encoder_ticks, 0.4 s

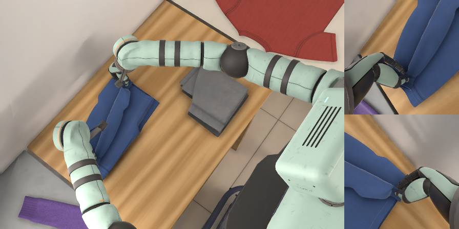R joints 80 20 -49 40 77 -89 62, 668 -102 30, -34 2 -94, 94 -6 -34, 0, tips 14 36 102, 18 48 105, 4 46 104. L joints 75 31 -53 55 95 -102 63, 609 148 28, -53 4 -85, -85 6 53, 0, tips 15 -34 103, 18 -48 105, 1 -45 103. Torso joints 200. Base. Camera 237 309 1177, 20 -32 -92, -84 -54 1
2954,2271,1491,2501,2926,1040,2752,0,14,36,102,18,48,105,4,46,104,2901,2397,1449,2675,3132,884,2760,0,15,-34,103,18,-48,105,1,-45,103,200,0,0,2048

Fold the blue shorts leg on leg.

2936,2292,1491,2559,2930,1016,2787,0,19,70,79,16,22,90,4,35,98,2909,2387,1451,2650,3130,888,2746,0,19,-70,79,16,-22,90,4,-35,98,200,0,0,2048
